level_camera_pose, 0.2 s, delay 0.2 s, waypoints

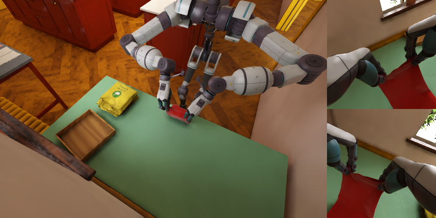R 42 786 568, 17 97 -19, -42 -10 -90, 0, tips 21 50 154, 29 68 156, 5 61 155. L 162 786 501, -24 97 5, 53 9 84, 0, tips 20 -44 154, 31 -61 154, 6 -60 154. Base. Camera 974, 2 82 58, 100 -2 0
R510696392517597481458490410000t500500500i500500500m500500500 L540696375476597505553509584000t500500500i500500500m500500500 B500500500

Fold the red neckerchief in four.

R508697388t502523492i500483493m502493496 L538697371476597506553508584000t503476491i498513494m501506497
